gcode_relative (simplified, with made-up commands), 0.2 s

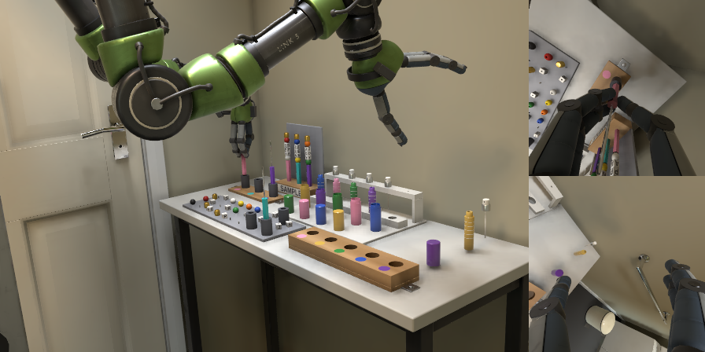R 579 -348 300, 78 -24 -58, 47 -39 79, 126, tips 0 -75 146, 12 74 147, -12 74 147. L 659 366 113, -5 -1 -100, 87 49 -5, 0, tips 0 7 145, 12 -10 146, -12 -8 147. Base. Camera -174 -952 416, 55 80 -24, 81 -58 -7

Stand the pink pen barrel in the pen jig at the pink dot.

T2 G91 G1 X0.2 Y-0.5 Z-11.6 A0.0 B0.0 C0.0 S0.1
